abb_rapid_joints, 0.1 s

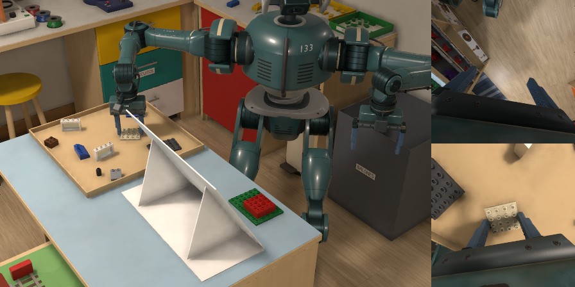R joints 100 109 -100 121 -93 91 1, 268 -481 24, 0 0 -100, 21 -98 0, 62. L joints 109 65 -94 115 -77 98 -129, 393 282 132, 0 0 -100, 0 100 0, 110. Torso joints 270. Base. Camera 1854 100 1079, -82 -15 -55, -18 98 0
T_ROB_R: MoveAbsJ [99.7,108.5,-100.1,121.2,-92.8,91.0,1.0], vmax, fine, tool0;
T_ROB_R: g_MoveTo 61.6;
T_ROB_L: MoveAbsJ [109.1,64.8,-94.4,115.4,-77.1,98.1,-128.7], vmax, fine, tool0;
T_ROB_L: g_MoveTo 110.0;
Set_torso [270.2];
Set_base [0.0,0.0,0.0];

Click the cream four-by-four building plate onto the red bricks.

T_ROB_R: MoveAbsJ [99.6,108.6,-100.0,121.6,-93.3,90.9,0.9], vmax, fine, tool0;
T_ROB_R: g_MoveTo 21.6;
Set_base [-0.2,-0.1,0.0];
